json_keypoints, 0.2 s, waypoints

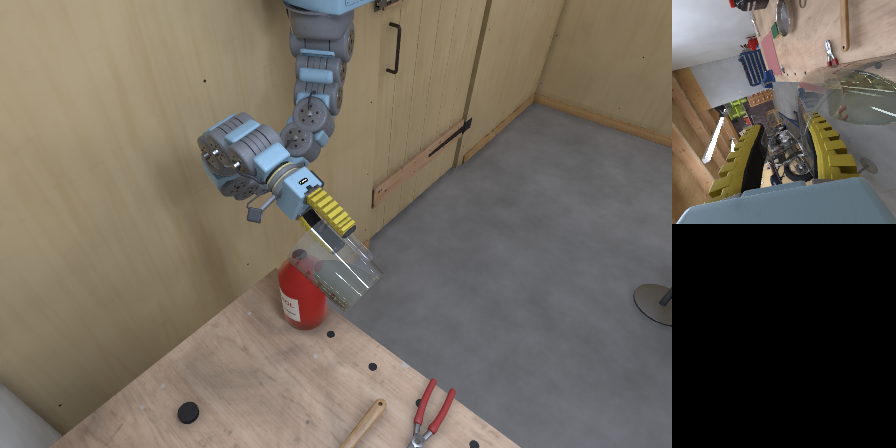R 523 422 328, 1 92 -40, 0 -40 -92, 45. Camera 916 768 874, -53 -48 -70, -66 75 -2
{"arm": {"points": [522.0, 311.7, 375.6, 522.8, 434.9, 358.1, 522.8, 408.9, 298.0]}}

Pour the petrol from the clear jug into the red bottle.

{"arm": {"points": [522.0, 310.1, 376.1, 522.7, 431.5, 354.7, 522.7, 409.6, 303.4]}}
